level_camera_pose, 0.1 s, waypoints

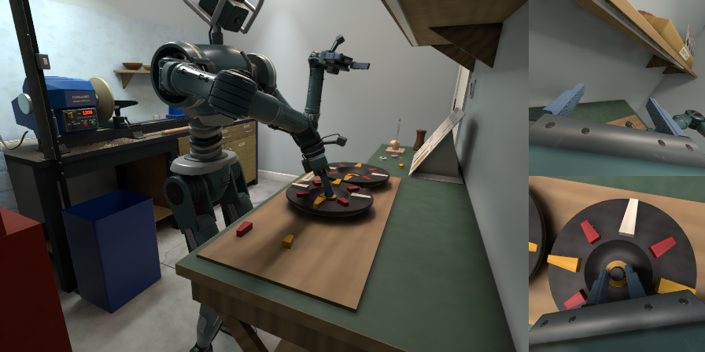R 197 317 852, 39 92 -3, -6 -1 -100, 29. L 295 -60 1067, 40 7 -91, -89 -22 -41, 110. Base. Camera 1228, 0 31 95, 100 -1 0
R549579463539592497494499400029 L574485517540507409411478459110 B500500500

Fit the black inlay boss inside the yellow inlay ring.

R544564463540592497495499400029 B501501500
